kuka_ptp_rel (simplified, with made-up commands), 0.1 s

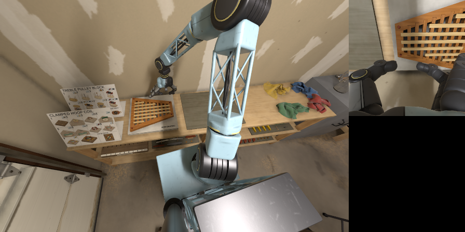R joints 23 36 38 112 -31 42 -46, 662 68 229, 1 1 -100, 20 98 1, 45, tips 0 -35 158, 30 124 158, 0 33 160, -30 116 165. Torso joints 652. Base. Head -16 57. Camera 7 184 930, 52 -15 -84, -27 -96 0

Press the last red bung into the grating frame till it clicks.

PTP_REL {A1 0.57, A2 -0.56, A3 0.19, A4 0.58, A5 0.26, A6 -0.11, A7 -0.41}
